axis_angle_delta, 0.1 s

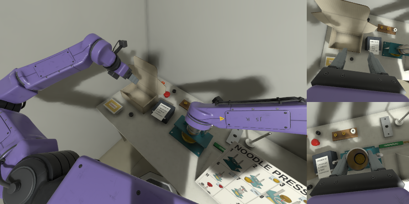R 451 -96 211, 50 -22 -84, -39 -92 0, 57. L 501 276 323, 46 -20 -87, -39 -92 0, 64. Base. Camera 122 25 693, 58 20 -79, 33 -94 0

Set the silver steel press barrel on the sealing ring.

right position: 0.0 0.1 -0.5; rotation: -0.90 0.40 0.15 0.5; gripper: 4.7
left position: 0.0 0.0 0.0
base: 0.0 0.0 0.0
